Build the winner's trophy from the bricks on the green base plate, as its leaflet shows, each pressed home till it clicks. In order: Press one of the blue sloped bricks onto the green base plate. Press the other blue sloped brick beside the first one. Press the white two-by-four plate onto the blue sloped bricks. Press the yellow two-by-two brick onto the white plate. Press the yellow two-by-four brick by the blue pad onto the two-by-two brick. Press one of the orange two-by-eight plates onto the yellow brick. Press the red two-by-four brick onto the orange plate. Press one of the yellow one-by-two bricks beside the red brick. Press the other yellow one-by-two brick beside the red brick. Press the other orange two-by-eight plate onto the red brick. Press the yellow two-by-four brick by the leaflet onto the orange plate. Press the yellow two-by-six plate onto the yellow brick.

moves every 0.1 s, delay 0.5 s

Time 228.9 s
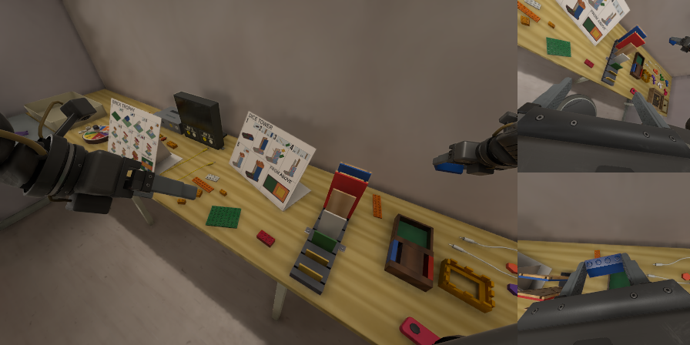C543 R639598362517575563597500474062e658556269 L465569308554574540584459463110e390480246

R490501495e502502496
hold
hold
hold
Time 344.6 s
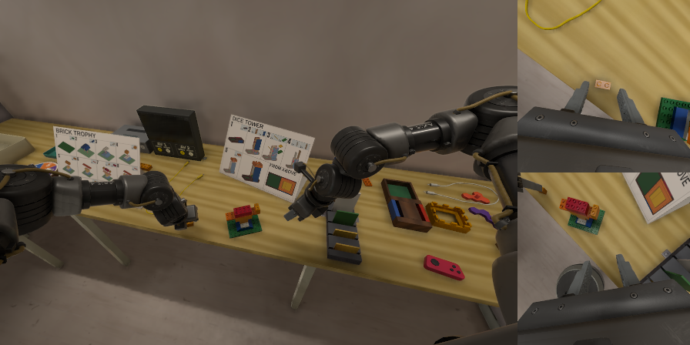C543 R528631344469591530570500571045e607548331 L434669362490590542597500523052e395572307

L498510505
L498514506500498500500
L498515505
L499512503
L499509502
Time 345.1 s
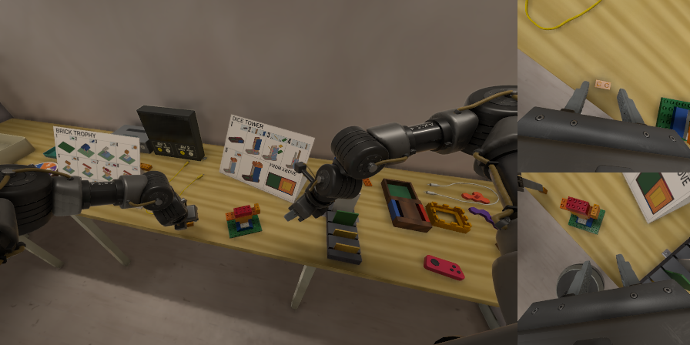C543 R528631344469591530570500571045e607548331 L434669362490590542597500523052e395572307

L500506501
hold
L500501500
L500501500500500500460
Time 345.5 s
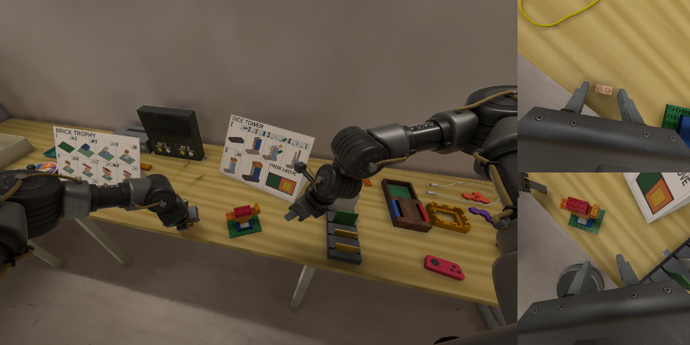C543 R528631344469591530570500571045e607548331 L433674364489590542597500526052e397576307

L500501500500500500460
L500500500500500500460
L500499500500500500460
L500499500500500500469
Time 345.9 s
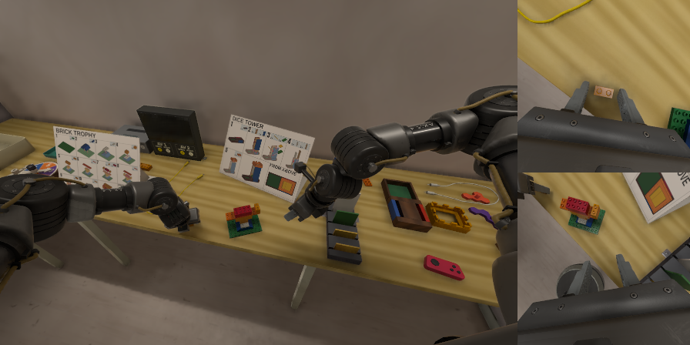C543 R528631344469591530570500571045e607548331 L433677365489590542597500526052e398578307

hold
hold
hold
R491499504502501502463 L500490499
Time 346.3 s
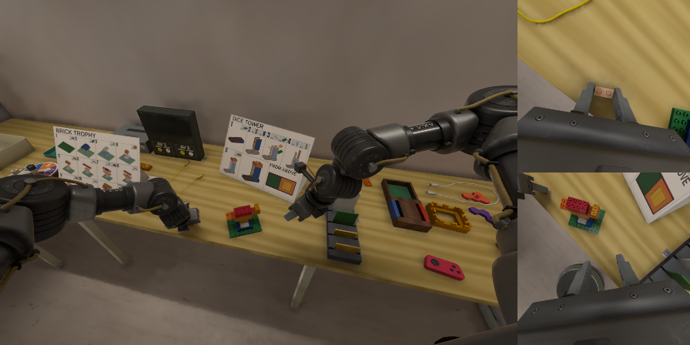C543 R528631344469591530570500571045e607548331 L433677365489590542597500526031e398578307

R482499509504501504500 L500478499500501500500
R473499515507500506500e488506506 L501466501500505500500
R467499519509500509500 L504459501500509500500e491468500
R462499522511500511500 L508459501500514500500
R458499524512500512500 L512462501500517500500
R457502525512500512500 L515470501500519500500
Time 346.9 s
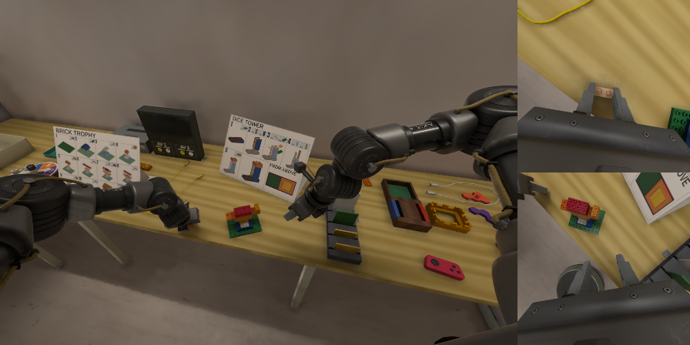C543 R527631344469590531570500571045e606548331 L433675365489590542597500526030e398577307

R455506525512500512500 L517476501500519500500
R459515523511500511500e487543501 L517484500499519500500
R464522520510500510500 L519487500499519500500
R477528514508501507500 L520490501500519500500
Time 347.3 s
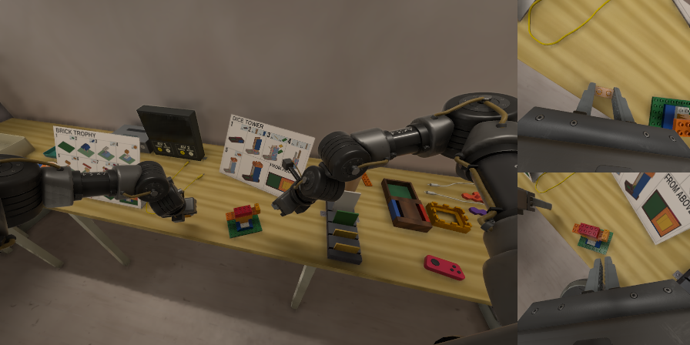C543 R514631352459581541571500571006e601553334 L435660365494590544599500513030e394565307

R488531508505501505500 L521491500500519500500
R496525503503500503500 L521493499500518500500
R499517500 L520495499500518500500
R500509499 L520497499500519499500
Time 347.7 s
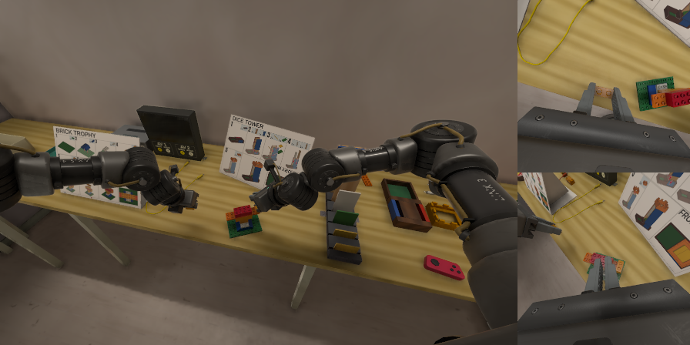C543 R496634362447566553570500571006e594568336 L442649365506590543599500486030e391558306

L520498498500519499500
L520498497500518500500
L521498497500518500500e511495505
L521499497500519500500
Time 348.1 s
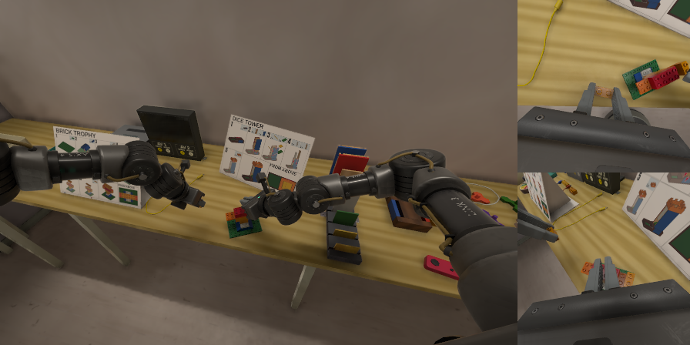C543 R489645366443558558571500570006e592584334 L450645365517590540591501459030e392555306

L520500497500519500500
L519500496500519500500
L518501495500518500500
L517501496500518500500
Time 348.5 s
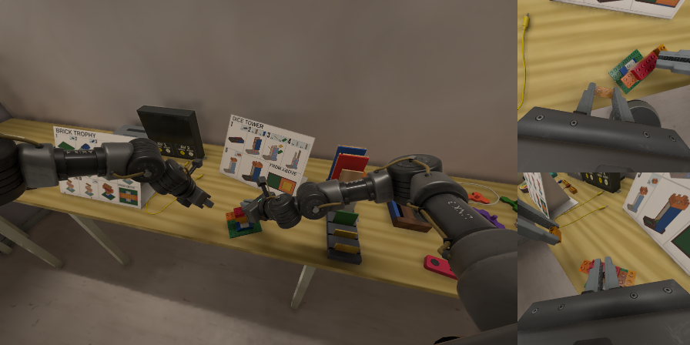C543 R489648366443558558571500570006e592586333 L459644365528590534577500436030e395555308

L516502496500518500500
L513503496500517500500
L510504497500514500500
L505508498500508500500
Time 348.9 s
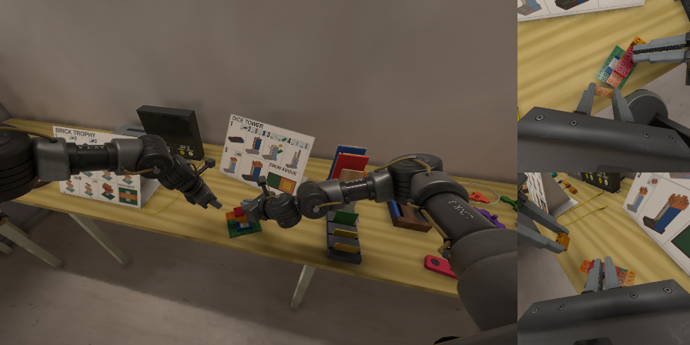C543 R489647366442557558571500570006e592585333 L467644363536590525557500418030e400553310

L501511499500503500500
L500508499
L500503500
hold
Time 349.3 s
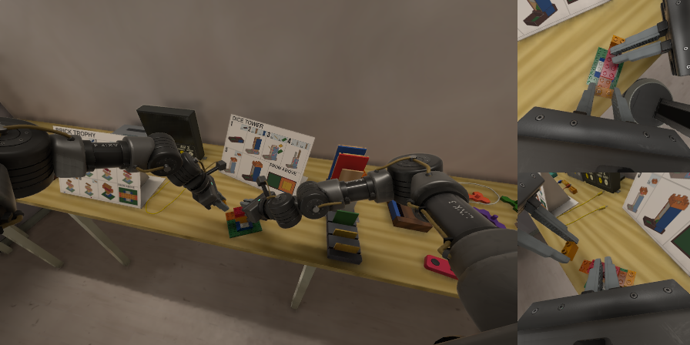C543 R489647366442557558571500570006e592585333 L473644362540590516536500407030e405553312

hold
hold
R499507500 L499505502
R499513500 L498510503499501499500
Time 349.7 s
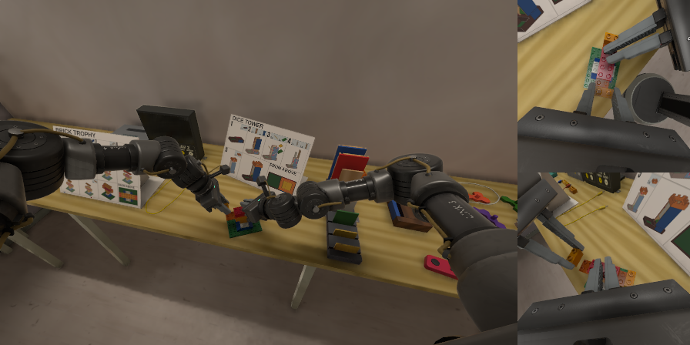C543 R489647366442558558571500570006e592585333 L475648361542590511526500403030e407555313

R500514500 L499513502
R501511500499500500500 L499511501
R501511499499500499500 L500509500
R502512499498500498500 L500507499
R502513499 L500505500
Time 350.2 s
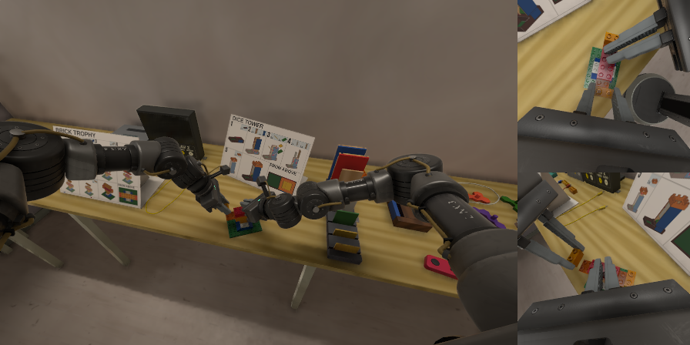C542 R489648366442557558571500570006e592586333 L475649362542590512526501403030e408556313

hold
L499502502
hold
L500501501
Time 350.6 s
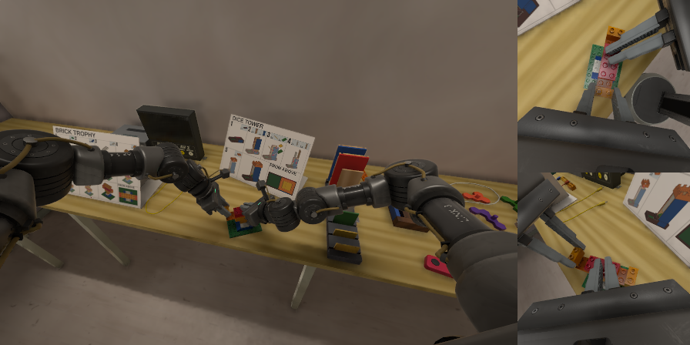C542 R488652367442558558571500570006e591589332 L475654362543590510525499403030e408560314

hold
hold
hold
hold
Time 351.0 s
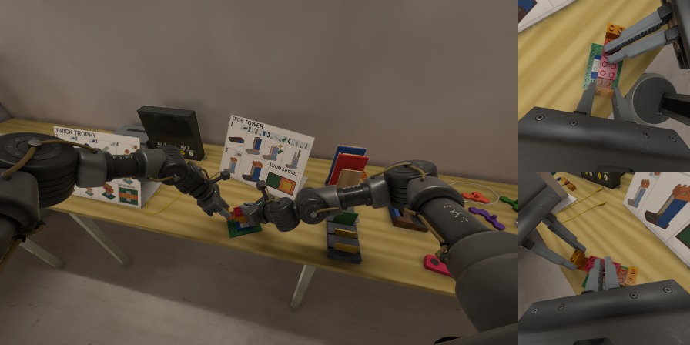C542 R488652367442557558571500570006e591589333 L475655362543590511525500403030e409561314

hold
hold
L499501503
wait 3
L501503501
L502504501500500501500
L501505501
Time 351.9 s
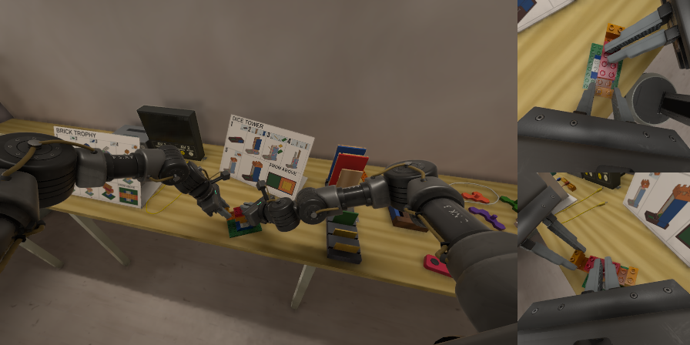C542 R488652367442557558571500570006e591589333 L475655362543590511525500403030e409561314

L500505501
L498504503
L497502505
L498502503
L499502500
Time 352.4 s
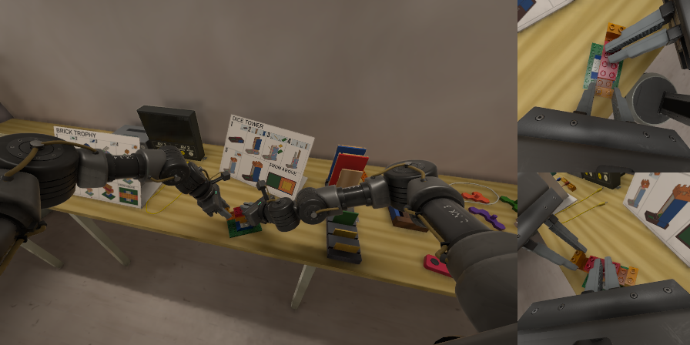C542 R488652367442557558571500570006e591589333 L475656362542590511525500403030e409561314

L502502498
L503502499500500500500
L502502502
L500502505
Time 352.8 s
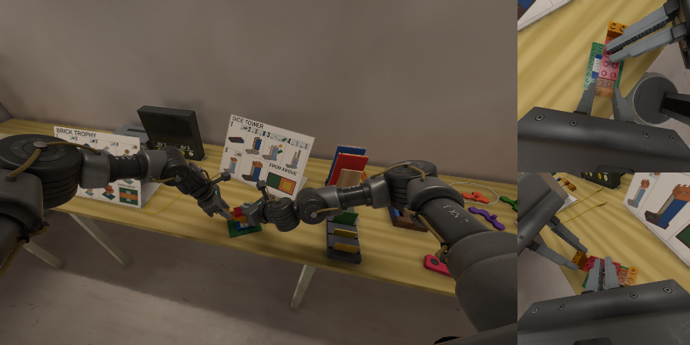C542 R488652367442557558571500570006e591589333 L474656363542590511525500403030e410562315

L499502504
L499502501
L499504501
L499506502
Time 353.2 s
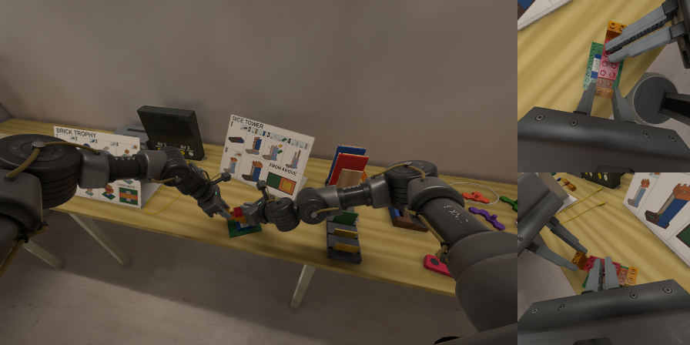C542 R488652367442557558571501570006e591589333 L475656362542590511525500403030e410562315

L500507502
L500507502
hold
L499506502499500501500
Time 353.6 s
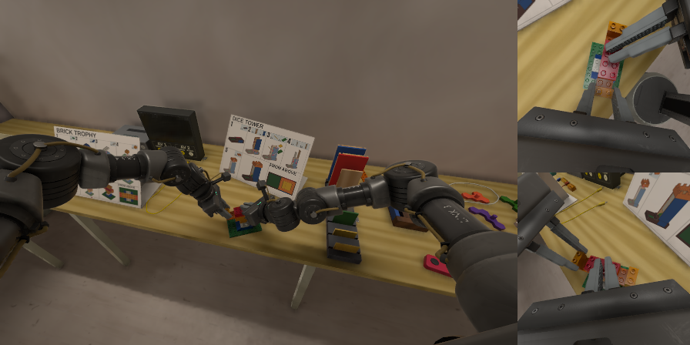C542 R488652367442557558571501570006e591589333 L475656363542590511525500403030e409562315

hold
hold
L500505502
L500505502500500501515
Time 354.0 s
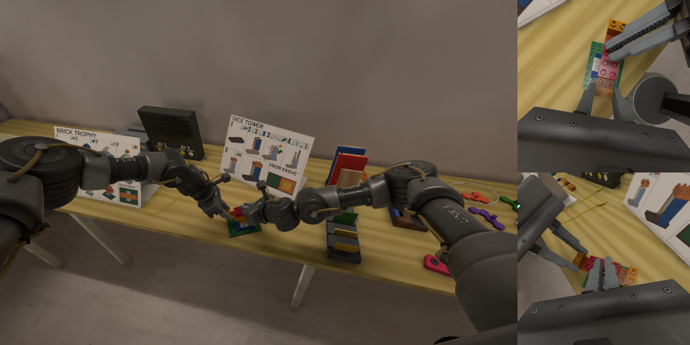C542 R488652368442557558571501570006e591589333 L475658363542590511525500403030e410563315

hold
hold
hold
L500500502
hold
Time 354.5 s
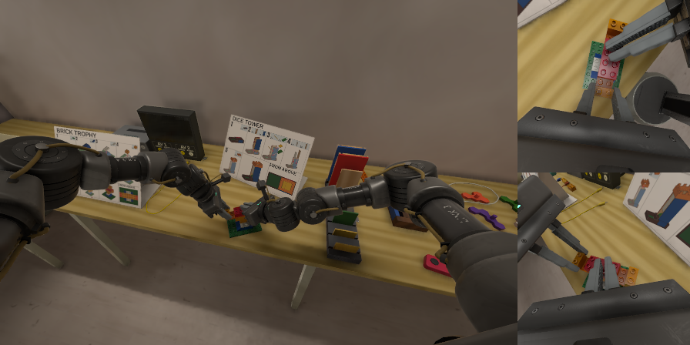C542 R488652367442557558571501570006e591589333 L475658363542590511525500403030e410563315

hold
hold
R501507500499500498500e497498501
R500500500500500500500e499496501
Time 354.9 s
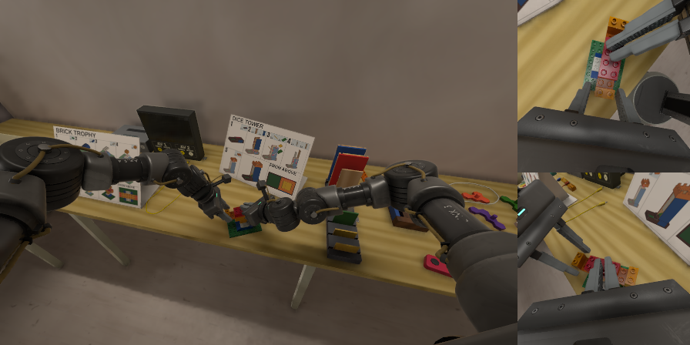C542 R488652367442557558571501570006e591589333 L475659362541590511525500403045e410563314

R500491500 L500496501
R500480500 L501488500
R503467498498500498500 L500480499
R507462494496500496500 L500476499
R518462489493500493500 L500471499
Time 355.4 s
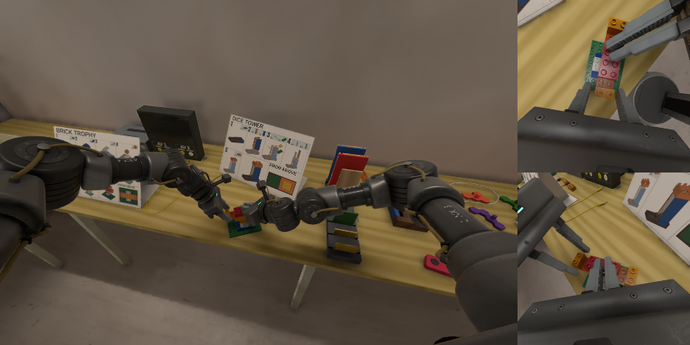C542 R488652367442557558571501570006e591589333 L475658362541590511525500403045e410563314

R530469483491500490500e508448507 L500470498
R541478479489501488500e509450502 L499469496
R547488474488501488500e514456498 L499469494500500500507
R550496472488501487500 L498472489
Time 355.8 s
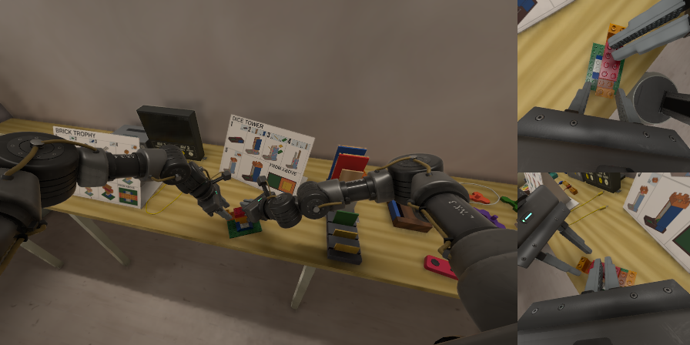C543 R489645366442558557571502570006e592584333 L475654362541590511525500403045e409560314

R549500472488501487500 L497477484500500499500
R545502475488501488500 L495485480
R538502478489500489500 L494493479500501499500e483490491
R527502484492500492500 L496498483
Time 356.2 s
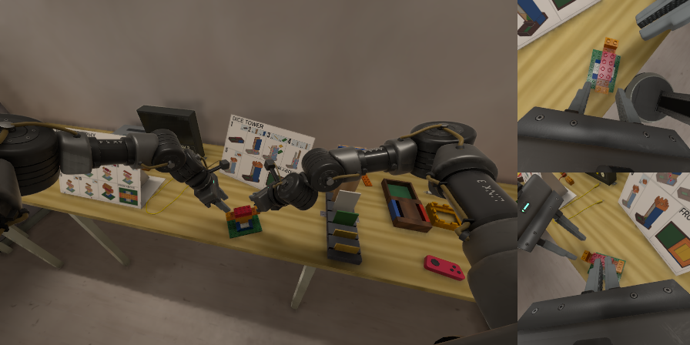C543 R500632360450571550571501570006e596564335 L475642361541590511525500403045e407551312

R519502489495500495500 L497500489500500499500
R510502495 L499501495
R504501498
R500500500499500499500
